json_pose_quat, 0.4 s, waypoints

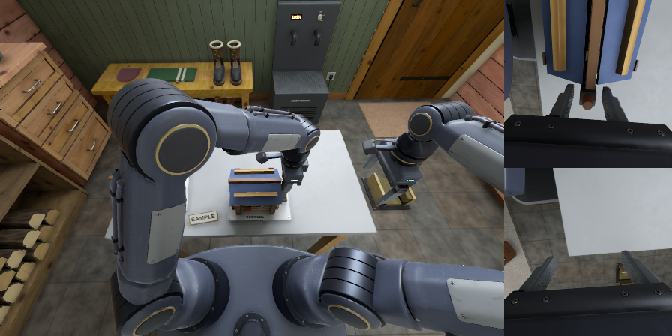R 304 -351 214, 0 0 -100, 100 0 0, 99. L 357 -121 135, 0 0 -100, 100 -1 0, 42. Base. Camera 42 -4 693, 55 -1 -83, -2 -100 0
{"right": {"position": [0.304, -0.351, 0.214], "rotation": [0.002, -0.709, -0.706, 0.000], "gripper": 0.099}, "left": {"position": [0.357, -0.121, 0.135], "rotation": [0.001, 0.709, 0.705, 0.001], "gripper": 0.042}, "base": [0.000, 0.000, 0.000]}

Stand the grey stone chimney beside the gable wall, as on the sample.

{"right": {"rotation": [0.003, -0.709, -0.705, 0.000]}, "left": {"position": [0.357, -0.059, 0.194], "rotation": [0.001, 0.709, 0.705, -0.001]}}
